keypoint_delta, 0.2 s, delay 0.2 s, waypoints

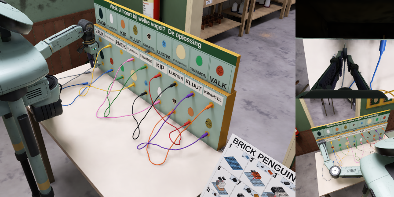R -319 849 1559, 9 99 7, 65 0 -76, 12. Base. Camera 922, 0 58 82, 100 0 0

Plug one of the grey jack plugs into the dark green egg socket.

R508500508511500493497500510 B500500500
